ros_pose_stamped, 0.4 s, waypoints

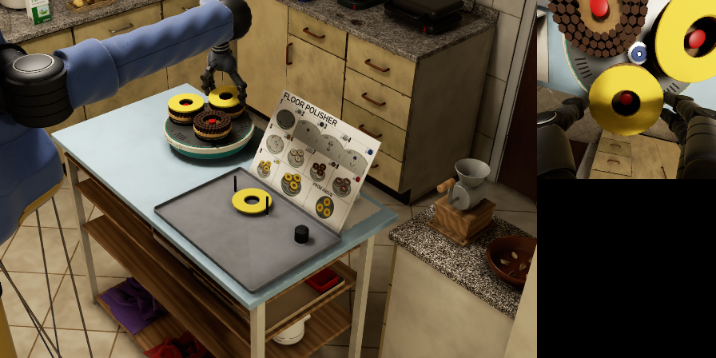R 987 -123 163, 11 -1 -99, 9 100 1, 117, tips 0 -71 177, 15 68 179, -15 68 178. Base. Camera -885 -1337 1393, 71 40 -58, 49 -87 1
pose: {position: {x: 0.9875, y: -0.1234, z: 0.1629}, orientation: {x: 0.047, y: 0.997, z: 0.000, w: 0.058}}
gripper: {position: 0.1166}
thumb: {thumb_x: 0.0000, thumb_y: -0.0710, thumb_z: 0.1768}
index: {index_x: 0.0152, index_y: 0.0683, index_z: 0.1785}
middle: {middle_x: -0.0152, middle_y: 0.0679, middle_z: 0.1781}
base: {forward: 0.0000, left: 0.0000, turn_left: 0.000}

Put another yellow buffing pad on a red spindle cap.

pose: {position: {x: 0.9905, y: -0.1222, z: 0.1587}, orientation: {x: 0.047, y: 0.999, z: 0.003, w: 0.005}}
gripper: {position: 0.1019}
thumb: {thumb_x: 0.0000, thumb_y: -0.0631, thumb_z: 0.1777}
index: {index_x: 0.0152, index_y: 0.0615, index_z: 0.1793}
middle: {middle_x: -0.0152, middle_y: 0.0621, middle_z: 0.1794}
